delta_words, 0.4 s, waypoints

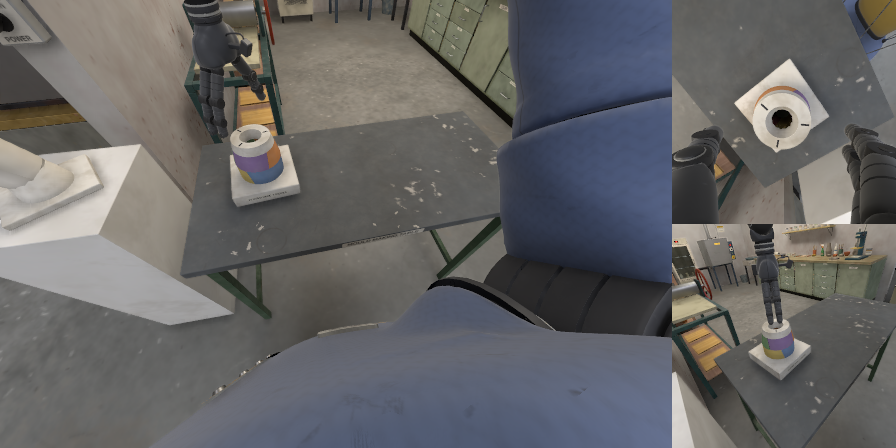R -251 321 574, 0 100 0, -40 0 -91, 152, tips 0 -92 177, 15 90 178, -15 91 178. Base. Camera 577, 0 83 55, 100 0 0

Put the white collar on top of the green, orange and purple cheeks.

R left 1 up 5 away 1 tipaway 0t500500500i500501500m500500500 B500500500
